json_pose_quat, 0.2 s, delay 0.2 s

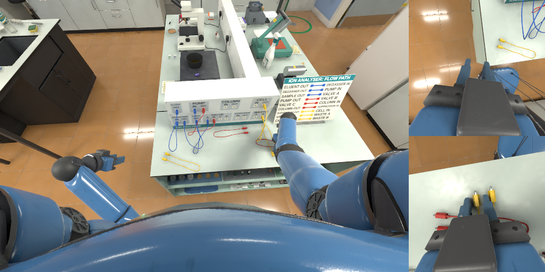R 446 -484 818, -43 -2 -90, -4 100 0, 30. L 382 360 1026, 48 -15 -87, -30 -95 0, 30. Base. Camera 97 -5 1669, 50 -4 -87, -8 -100 0
{"right": {"position": [0.446, -0.484, 0.818], "rotation": [0.219, 0.020, -0.975, 0.006], "gripper": 0.030}, "left": {"position": [0.382, 0.360, 1.026], "rotation": [0.037, 0.955, -0.146, 0.256], "gripper": 0.030}, "base": [0.000, 0.000, 0.000]}

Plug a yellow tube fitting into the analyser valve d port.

{"right": {"rotation": [0.218, 0.020, -0.976, 0.006], "gripper": 0.000}, "left": {"position": [0.382, 0.361, 1.026]}}
